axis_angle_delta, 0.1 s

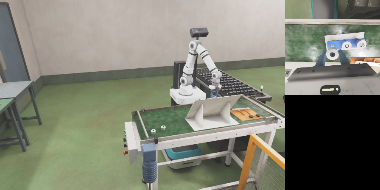R 396 147 127, 0 -1 -100, -10 100 -1, 40. Base. Camera 1935 -857 932, -90 17 -41, 20 98 -3

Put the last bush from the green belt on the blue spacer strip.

position: 0.1 0.0 -0.6; rotation: 1.00 0.07 -0.04 0.5; gripper: 2.7
base: 0.0 0.0 0.0
